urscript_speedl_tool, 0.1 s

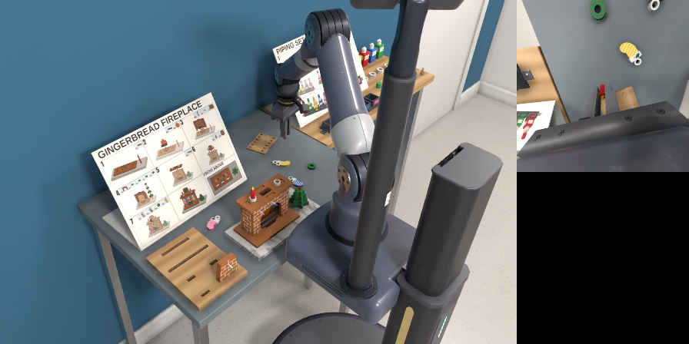R 94 986 1413, 0 100 0, -58 0 -81, 11. Base. Camera 1060, 0 63 77, 100 0 0

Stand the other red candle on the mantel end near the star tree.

speedl(in_tool([0.088, 0.199, -0.075, 0.02, -0.01, -0.57]), a=5)
rq_move(236)
set_base([0.000, 0.000, 0.00])
